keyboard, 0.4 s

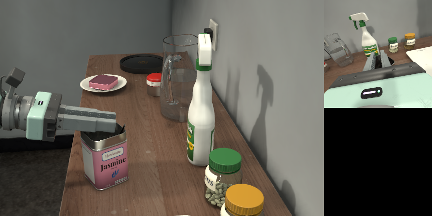R -103 336 638, 97 19 13, 13 0 -99, 20. Base. Camera 465, 0 43 90, 100 0 0

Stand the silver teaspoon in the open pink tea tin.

> a19 r29 s2 j3 z40
